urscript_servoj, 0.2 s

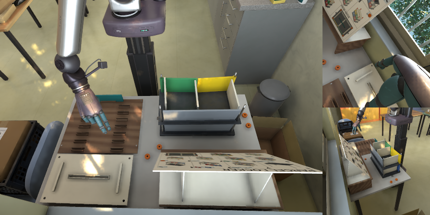R joints 1 48 -22 107 -84 -40 52, 545 -63 308, 0 0 -100, 86 50 0, 96, tips 15 -13 123, 23 102 126, 6 106 125, -10 40 66, -21 39 59. Torso joints 928. Base. Camera 921 216 917, -57 -7 -82, -3 100 -6
servoj([0.0229, 0.8305, -0.3788, 1.8601, -1.4702, -0.6951, 0.9027])
rq_move(0)
set_thumb([0.015, -0.013, 0.123])
set_index([0.023, 0.102, 0.126])
set_middle([0.006, 0.106, 0.125])
set_ring([-0.010, 0.040, 0.066])
set_little([-0.021, 0.039, 0.059])
set_torso([0.928])
set_base([0.000, 0.000, 0.0000])

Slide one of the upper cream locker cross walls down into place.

servoj([0.0203, 0.8278, -0.3770, 1.8674, -1.4716, -0.6982, 0.8921])
set_thumb([0.015, -0.004, 0.124])
set_index([0.023, 0.098, 0.126])
set_middle([0.006, 0.099, 0.125])
set_ring([-0.010, 0.040, 0.065])
set_base([0.000, 0.000, -0.0001])
